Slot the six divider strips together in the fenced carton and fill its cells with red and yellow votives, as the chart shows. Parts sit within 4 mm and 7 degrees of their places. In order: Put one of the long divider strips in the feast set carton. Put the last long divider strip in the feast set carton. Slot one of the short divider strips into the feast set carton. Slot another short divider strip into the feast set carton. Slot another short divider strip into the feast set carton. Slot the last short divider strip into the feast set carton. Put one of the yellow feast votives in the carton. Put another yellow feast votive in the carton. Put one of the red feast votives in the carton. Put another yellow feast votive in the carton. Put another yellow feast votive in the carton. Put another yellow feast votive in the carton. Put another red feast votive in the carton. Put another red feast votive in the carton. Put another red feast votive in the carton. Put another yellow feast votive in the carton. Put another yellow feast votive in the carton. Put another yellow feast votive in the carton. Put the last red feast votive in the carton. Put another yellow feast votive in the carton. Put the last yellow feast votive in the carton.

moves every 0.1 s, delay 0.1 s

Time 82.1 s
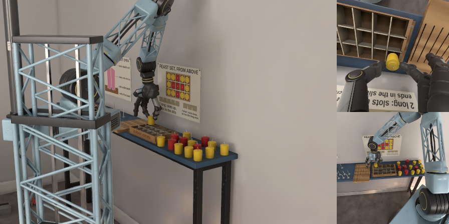C513 R477638820507599510433498574034t500470675i530594676m500527677r470595676e488491730

R500512500t500506499m500492498
R500507500t500502500m500497500
R500504500t500499500m500501500
hold
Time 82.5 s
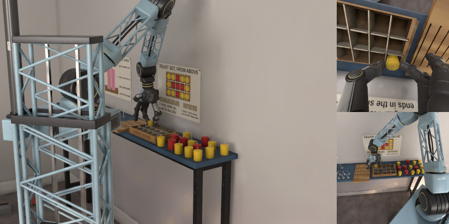C513 R477643820507599510433497574035t500469676i530594676m500528678r470595676e489493733

Rt500499500
Rt500499500m500501500
hold
Rm500501500
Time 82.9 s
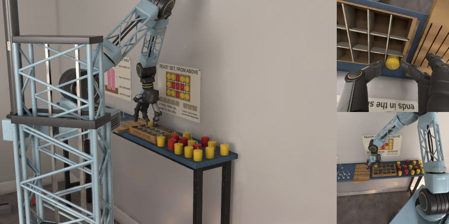C513 R477644820507599510433497574037t500468676i530594676m500529678r470595676e489493733

hold
hold
R500492499e502498494
R503483496
